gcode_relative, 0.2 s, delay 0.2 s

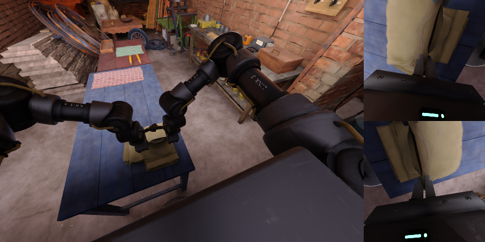R 470 -86 933, 27 11 -96, 96 -2 27, 7. L 476 34 934, 25 -13 -96, -97 3 -26, 7. Base. Camera 121 -28 1506, 58 -23 -78, -37 -93 0

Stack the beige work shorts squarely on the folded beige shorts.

T1 G91 G1 X-10.3 Y0.5 Z-17.8 A0.2 B0.4 C0.0 S4.2
T2 G91 G1 X-10.2 Y-0.1 Z-17.4 A0.0 B0.5 C0.5 S4.5
